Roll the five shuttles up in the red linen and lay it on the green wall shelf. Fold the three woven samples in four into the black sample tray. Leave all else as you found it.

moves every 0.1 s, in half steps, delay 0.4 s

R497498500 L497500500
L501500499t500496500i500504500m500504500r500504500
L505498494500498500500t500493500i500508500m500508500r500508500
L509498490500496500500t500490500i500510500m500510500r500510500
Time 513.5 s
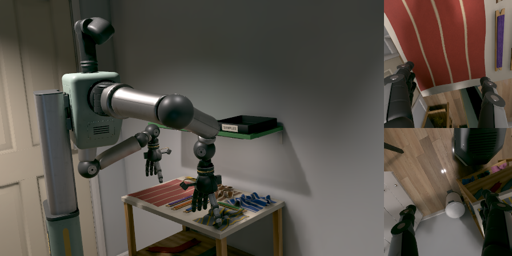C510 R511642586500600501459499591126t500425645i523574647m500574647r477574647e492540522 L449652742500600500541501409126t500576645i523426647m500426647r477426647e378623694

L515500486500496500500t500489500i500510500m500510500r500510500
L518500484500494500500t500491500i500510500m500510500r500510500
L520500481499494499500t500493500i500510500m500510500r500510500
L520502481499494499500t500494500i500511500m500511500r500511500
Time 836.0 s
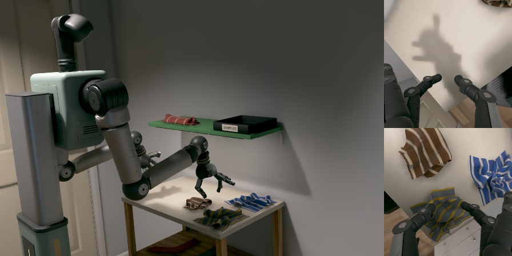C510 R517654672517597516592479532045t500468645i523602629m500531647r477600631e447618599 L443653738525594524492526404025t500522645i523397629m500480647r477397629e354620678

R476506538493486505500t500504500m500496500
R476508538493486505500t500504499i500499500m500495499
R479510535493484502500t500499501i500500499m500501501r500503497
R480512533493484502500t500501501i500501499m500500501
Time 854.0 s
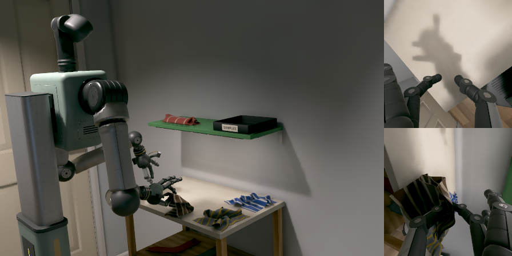C510 R476654675567538563528408526000t500492645i523577645m500510648r477578645e446616559 L443653738525594524492526404025t500522645i523397629m500480647r477397629e355620678

R531454502492500509500
R531458499490500507500
R527460498493500505500
R520466496495500506500
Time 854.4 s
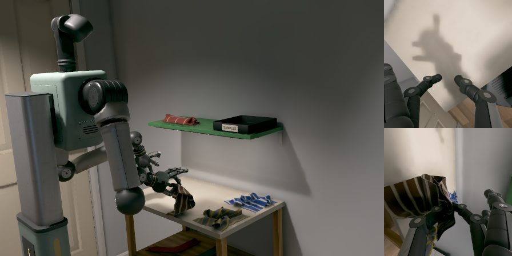C510 R482644677564547561534412532000t500492645i523577645m500510648r477578645e451615561 L443653738525594524492526404025t500522645i523397629m500480647r477397629e355620678

R517474497
R511484497497502503500
hold
R500496500500500500500
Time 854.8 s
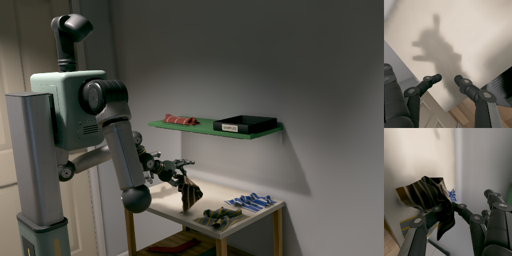C510 R488636677561554558539416537000t500492645i523578645m500510648r477578645e454615563 L443653738525594524492526404025t500522645i523397629m500480647r477397629e354620678

hold
hold
hold
hold
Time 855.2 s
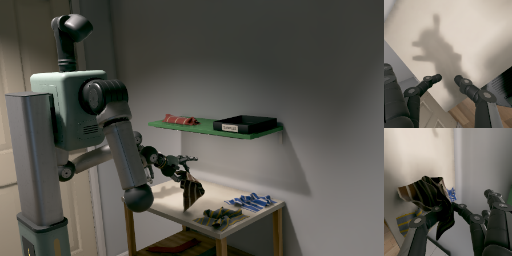C510 R491633676560556557541417538000t500492645i523578645m500510648r477578645e455615564 L443653738525594524492526404025t500522645i523397629m500480647r477397629e354620678

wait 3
Re509498503
Re533492506
Re557484509
R500500497e567478513
Re566476517
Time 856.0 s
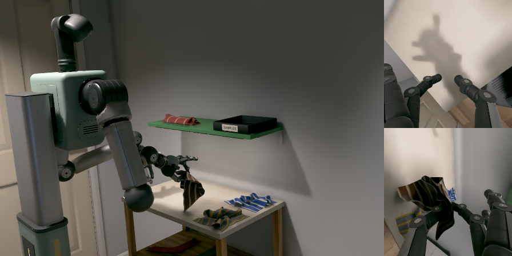C510 R491633676560556557541417538000t500492645i523578645m500510648r477578645e455615564 L443653738525594524492526404025t500522645i523397629m500480647r477397629e354620678

Re563476520
Re557474523
R499498499e556472525
R500498497e552472526
